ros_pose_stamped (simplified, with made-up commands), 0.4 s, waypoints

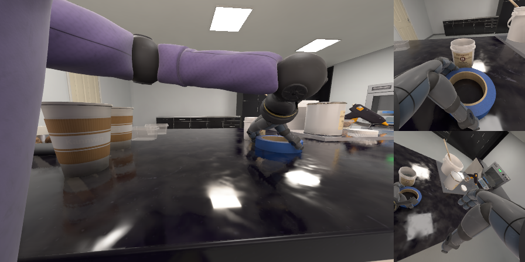R 572 -65 273, 0 0 -100, 100 0 0, 83, tips 17 -11 104, 26 92 107, 7 92 107. L 656 129 18, 54 -21 -82, -38 -93 -1, 83, tips 17 21 99, 26 -96 104, 7 -96 104. Camera 247 60 98, 76 64 -14, 65 -76 0
right_pose: {position: {x: 0.5716, y: -0.0654, z: 0.2725}, orientation: {x: -0.707, y: -0.707, z: 0.001, w: 0.001}}
right_gripper: {position: 0.0826}
right_thumb: {thumb_x: 0.0167, thumb_y: -0.0108, thumb_z: 0.1042}
right_index: {index_x: 0.0263, index_y: 0.0917, index_z: 0.1066}
right_middle: {middle_x: 0.0072, middle_y: 0.0917, middle_z: 0.1066}
left_pose: {position: {x: 0.6555, y: 0.1290, z: 0.0176}, orientation: {x: 0.935, y: -0.186, z: 0.299, w: 0.054}}
left_gripper: {position: 0.0826}
left_thumb: {thumb_x: 0.0167, thumb_y: 0.0208, thumb_z: 0.0991}
left_index: {index_x: 0.0263, index_y: -0.0960, index_z: 0.1039}
left_middle: {middle_x: 0.0072, middle_y: -0.0959, middle_z: 0.1039}

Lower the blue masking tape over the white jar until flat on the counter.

right_pose: {position: {x: 0.5720, y: -0.0651, z: 0.2723}, orientation: {x: -0.707, y: -0.707, z: 0.001, w: 0.000}}
left_pose: {position: {x: 0.6567, y: 0.1318, z: 0.0636}, orientation: {x: 0.935, y: -0.186, z: 0.297, w: 0.055}}
left_thumb: {thumb_x: 0.0177, thumb_y: 0.0015, thumb_z: 0.1058}
left_index: {index_x: 0.0263, index_y: -0.0741, index_z: 0.1064}
left_middle: {middle_x: 0.0072, middle_y: -0.0844, middle_z: 0.1071}
